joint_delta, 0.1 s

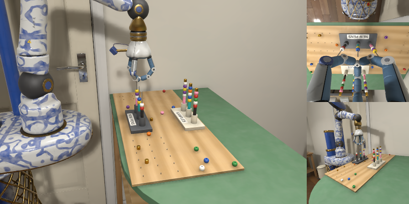R joints -55 4 -59 111 3 67 -65, 420 -11 182, 0 -1 -100, 50 87 0, 10, tips 0 -14 132, 11 6 132, -12 6 132. Torso joints 488. Base. Camera 275 -876 446, 21 90 -37, 97 -22 1

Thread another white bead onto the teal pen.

R501500500501502499497490t500502498i496498497m503498499 B500500500
